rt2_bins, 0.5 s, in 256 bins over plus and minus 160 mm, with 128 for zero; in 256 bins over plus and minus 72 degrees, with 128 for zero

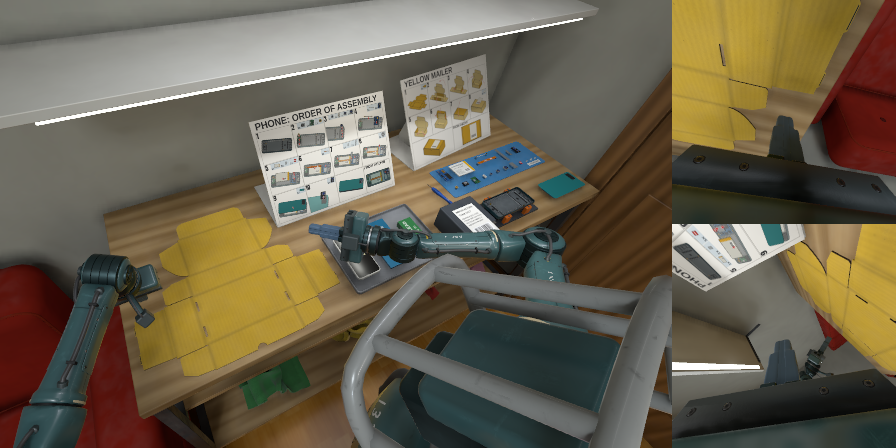R 539 -63 157, 70 70 -11, -40 27 -88, 0. L 600 338 66, 35 -1 -94, 0 100 -1, 0. Base. Camera 64 186 792, 55 -36 -75, -48 -87 6

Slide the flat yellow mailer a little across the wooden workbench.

0 162 129 105 134 177 87 254 128 128 128 128 128 128 255 128 128 128
